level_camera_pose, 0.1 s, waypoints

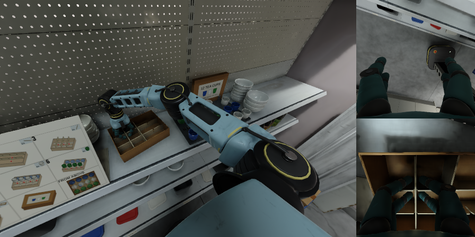R -283 503 412, -1 100 0, 78 1 63, 12, tips 18 -14 131, 19 14 131, -19 14 131, -19 -14 131. L -519 419 -162, 0 100 0, 74 0 67, 112, tips 19 66 131, 19 -66 131, -19 -66 131, -19 66 131. Base. Head -42 43. Camera 543, 0 69 73, 100 0 0
R429626353499600500578501563012t500500500i500500500m500500500r500500500 L370605209500600500574500567112t500500500i500500500m500500500r500500500 B500500500 E500500

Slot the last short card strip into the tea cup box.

R429624353499600500578501563012 B500501500 E501500
